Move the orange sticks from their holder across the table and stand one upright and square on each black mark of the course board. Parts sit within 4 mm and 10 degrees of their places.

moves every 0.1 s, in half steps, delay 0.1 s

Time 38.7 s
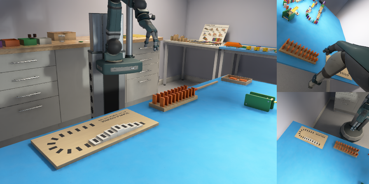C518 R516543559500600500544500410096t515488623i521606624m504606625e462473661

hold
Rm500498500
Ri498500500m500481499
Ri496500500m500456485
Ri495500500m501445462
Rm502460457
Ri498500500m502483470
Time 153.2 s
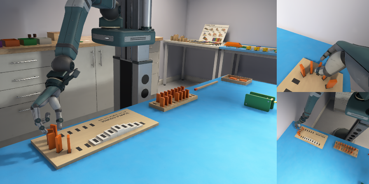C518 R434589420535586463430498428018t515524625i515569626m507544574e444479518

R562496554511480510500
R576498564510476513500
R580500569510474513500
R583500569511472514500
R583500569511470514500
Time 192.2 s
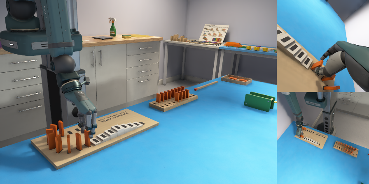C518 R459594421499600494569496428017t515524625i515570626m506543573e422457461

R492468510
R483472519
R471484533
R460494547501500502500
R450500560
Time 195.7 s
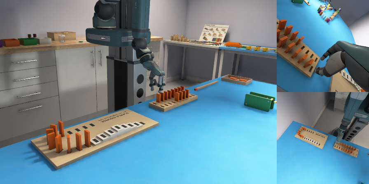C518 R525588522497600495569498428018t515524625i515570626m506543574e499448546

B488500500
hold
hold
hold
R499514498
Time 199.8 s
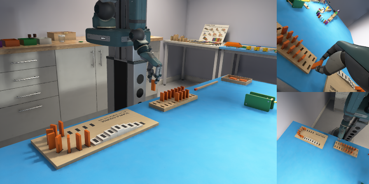C518 R516578520498600495569498428009t515529625i515562625m506543569e489438547

B550500499
B556500500
B561500500
B565500499
B569500499
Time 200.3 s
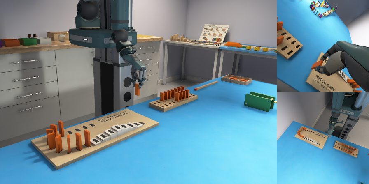C518 R492578496498600495569498427009t515529625i515562625m506543569e468438526

B572500499
B572500499
B572500499
B571500499
B568500499
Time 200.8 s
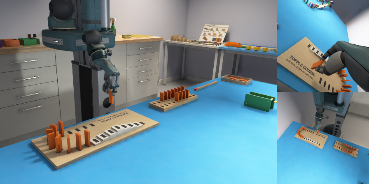C518 R465578469498600495569498427009t515529625i515562625m506543569e441438500

B564500499
B560500499
B554500500
B547500500
B540500500
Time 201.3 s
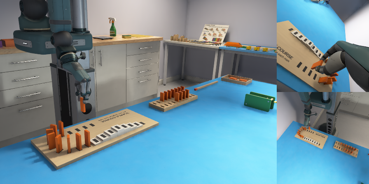C518 R445578450498600495568498427009t515529625i515562625m506543569e419438478

B532500499
B523500499
B514500500
hold
hold
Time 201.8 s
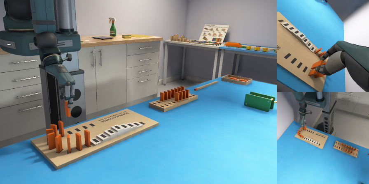C518 R438578443498600495568498427009t515529625i515562625m506543569e411438471

R501502502 B500500500
R502518499501500502500
R504536495504500502500
R505556497
R503566501
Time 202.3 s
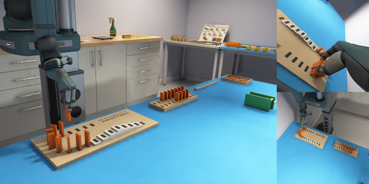C518 R438585443496600497568500427009t515529625i515562625m506543569e414444467

R498556501
R499536498
R500520500
R500510500
hold
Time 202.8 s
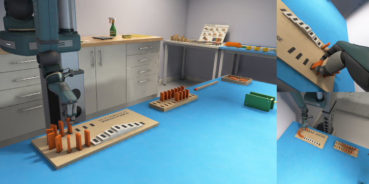C518 R438595442497600497568500427009t515529625i515562625m506543569e418454462

hold
R499500503
hold
Rt500504499i500497500m500500499
R500500500t500501500i500499500
Rt500499500i500501500m500500501
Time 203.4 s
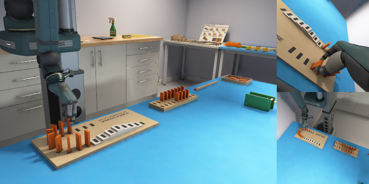C518 R438595443497600497568500427009t515529625i515563626m506543569e419454462

Rt500496500i500503499m500500501
Rt500495500i500505500
Rt500495500i500506500m500500502
Rt500498500i500504500
Rm500500502
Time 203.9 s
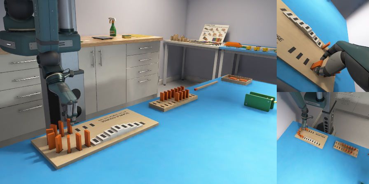C518 R438595443497600497568500427017t515524625i515569626m506543571e419454462

R500498500m500500502
R500486500m500500502
R500472500m500500502
R507468500501500497500
R519472500
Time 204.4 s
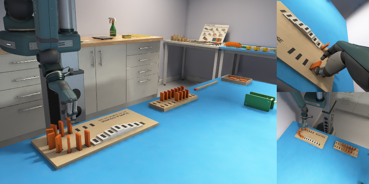C518 R439590443497600497568500427018t515524625i515570625m506543574e417449464

R532482499503502493500
R537492499503502493500
R526498501501502495500
hold
hold
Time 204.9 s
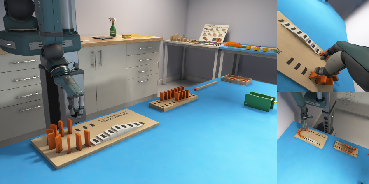C518 R445588443501600499567498426018t515524625i515570625m506543574e419448467

hold
B498500500
B492500500
B483500500
R501500502 B474500500
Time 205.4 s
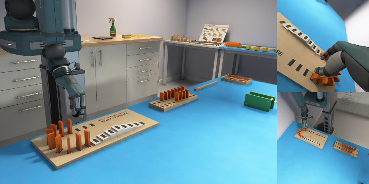C518 R449588446502600499567498426018t515524625i515570625m506543574e421448469

B465500501
B457500501
B450500501
B444500500
B438500501
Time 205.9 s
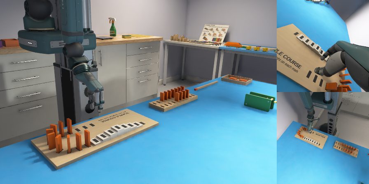C518 R467588464501600498567498426018t515524625i515570625m506543574e438448486

B434500501
B431500501
B429500501
B428500501
B428500501
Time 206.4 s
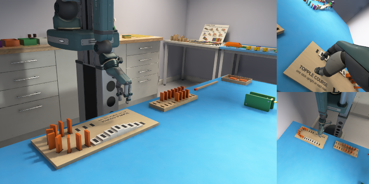C518 R491588487501600498568498426018t515524625i515570625m506543574e464448511

B429500500
B432500500
B436500501
B442500501
B448500501
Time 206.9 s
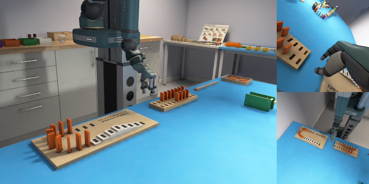C518 R516588512501600498568498426018t515524625i515570625m506543574e489448536

B455500500
B462500500
B470500500
B479500501
B489500500
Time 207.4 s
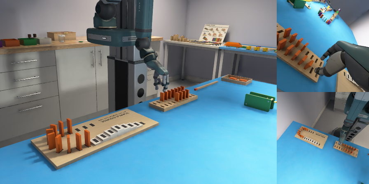C518 R530588525501600498568498427018t515524625i515570625m506543574e502448549

hold
hold
hold
hold
R505500509500498500500
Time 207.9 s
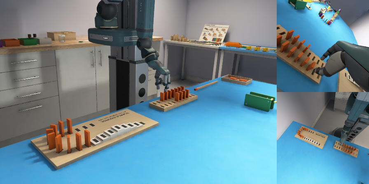C518 R530588525501600498568498427018t515524625i515570625m506543574e503448549

R506502515
R505514513502498499500
R503528505
R500532500
R500528500
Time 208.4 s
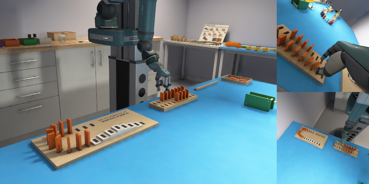C518 R531593527502600499569498427018t515524625i515570625m506543574e506452548

R500520500
R500512500
hold
hold
Rt500507500i499495500
hold
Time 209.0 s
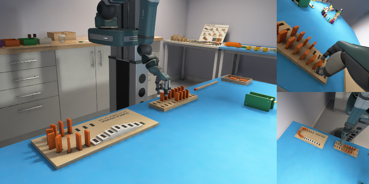C518 R531596527502600499569498427017t515524625i515570625m506543574e507455547

Rt500507500i500495500
Rt500506500i501494500
Rt500502500i500498500
Rt501505498i501495498m500500499
Rm500500497
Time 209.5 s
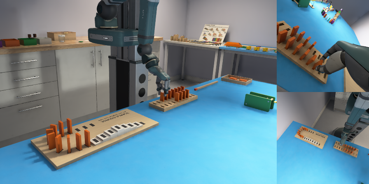C518 R531596527502600499569498427008t515531625i515565626m506543574e507455547

Rt501507498i501494499
Rt500507499m500500497
hold
Rm500500498
R500498500
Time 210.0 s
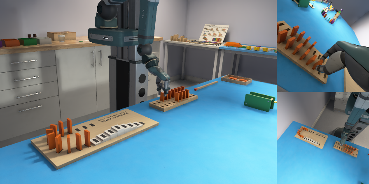C518 R531596527502600499569498427007t515532625i515565626m507543570e507455547

R500486500
R498468501
R498438501
R498418501
R496430505
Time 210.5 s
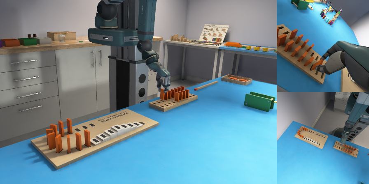C518 R531584527502600499569498427007t515532625i515565626m507543569e502444552

R490456511
R488480514
R485494518
R489500513
hold
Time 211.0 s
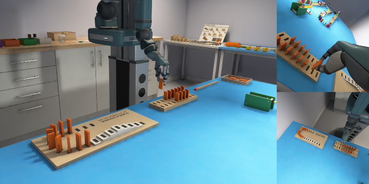C518 R528578531502600499569498427007t515532625i515565626m507543569e498438556

hold
hold
B502500500
B508500500
B517500500
B527500500
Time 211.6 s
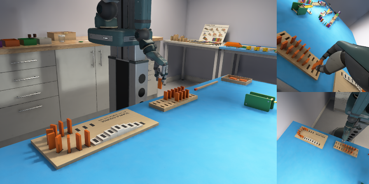C518 R526578529502600499569498427007t515532625i515565626m507543569e496438554

B536500501
B543500501
Rt501506498m500500499 B550500501
B557500501
B563500501
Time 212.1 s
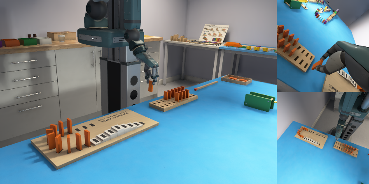C518 R509578512502600499569498428007t515532625i515565626m507543568e479438537

B567500501
B570500501
B571500501
B572500501
B571500501
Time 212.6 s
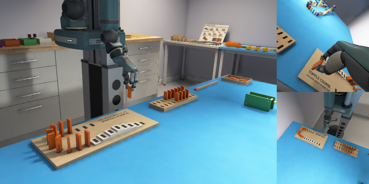C518 R486578489502600499569498428007t515532625i515565626m507543568e454438511

B569500501
B566500501
B561500501
B556500501
B549500500
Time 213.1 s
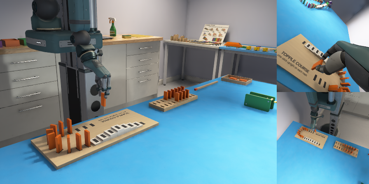C518 R462578465502600499569498428007t515532625i515565626m507543568e430438488

B542500500
B533500500
B525500501
B516500500
hold
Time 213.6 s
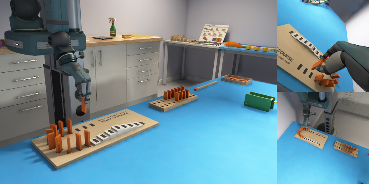C518 R448578451502600499569498428007t515532625i515565626m507543568e419438476

hold
hold
hold
hold
hold
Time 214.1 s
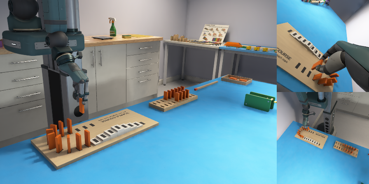C518 R448578451502600499569498428007t515532625i515565626m507543568e418438476

hold
hold
hold
R493500497499502498500
R487500494496504498500
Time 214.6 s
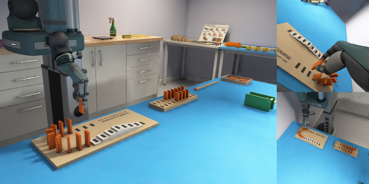C518 R448578451502600499569498428007t515532625i515565626m507543568e418438476

R478500490495506496500
R474502488494508494500
R483518491
R492536495
R499558498
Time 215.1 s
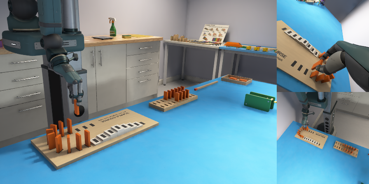C518 R444582449505600495566493425007t515532625i515565626m507543568e419443471

R499568498
R500556500
R498536501
R498520501
R500512500
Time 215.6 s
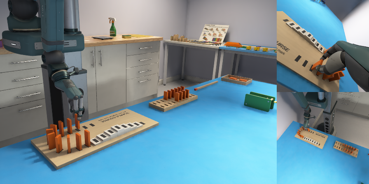C518 R444594449505600495566493425007t515532625i515565626m507543568e425456464

hold
hold
hold
Rt501504499i500495499
Rt500501500i500498500
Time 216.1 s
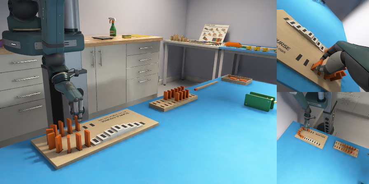C518 R444595448505600495566493425007t515532625i515565626m507543568e425456464

Rt500499500i500501500
Rt500497500i500503500
Rt500495500i500505500
Rt500493500i500506500m500500502
Rt500496499i500502499m500501503
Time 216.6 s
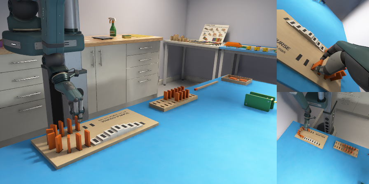C518 R444595448505600495566493425014t515527625i515569626m507543568e425456464

Rm500501504
Rm500500502
Rm499500502
R500498500m499500502
R500486500m500500502
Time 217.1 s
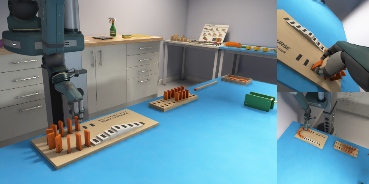C518 R444595448505600495566493425017t515524624i515570625m506544573e425456464

R500472500
R508464498501500502500m500500501
R519466493504496502500
R531478489505494504500
R536492486506494506500
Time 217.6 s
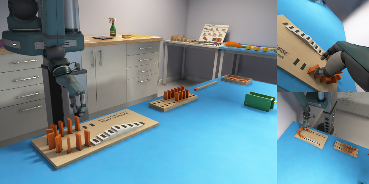C518 R447588447503600497567496426017t515524624i515570625m506544574e422448469

R524498490503496505500
R510498497
hold
R501500502500500500500
hold
